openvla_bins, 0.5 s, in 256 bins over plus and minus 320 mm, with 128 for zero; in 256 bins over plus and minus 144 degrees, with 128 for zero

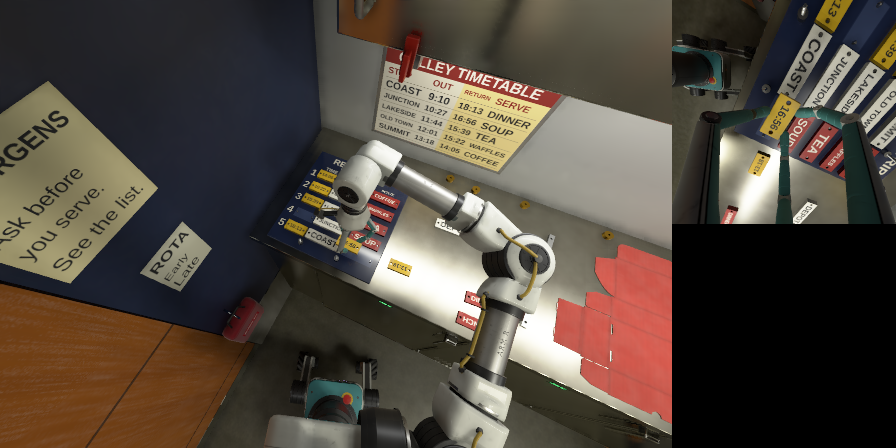R 42 51 811, 0 46 89, 46 -79 41, 40, tips 0 -29 199, 21 13 198, -21 13 199. Base. Camera 819, 0 -45 -89

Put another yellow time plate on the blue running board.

88 96 146 128 128 127 34 128 128 128 127 128 128 129 128 128 128 128 128
